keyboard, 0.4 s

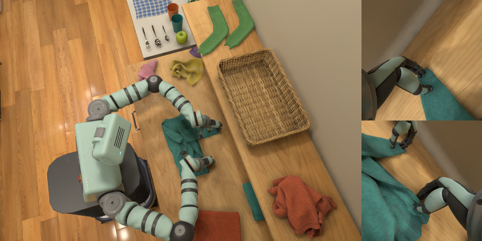R 84 1308 295, 0 100 0, 94 0 35, 18, tips 12 24 104, 17 54 105, 4 55 106. L 131 1317 480, 0 100 -1, -98 0 -22, 32, tips 13 -17 105, 18 -62 105, 4 -62 105. Base. Camera 2130, -3 93 38, 100 4 0

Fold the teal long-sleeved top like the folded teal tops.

R> x10 thumb 0 4 0 index 0 -5 0 middle 0 -6 0 L> a2 s1 x12 thumb 0 -8 0 index 0 8 0 middle 0 5 0
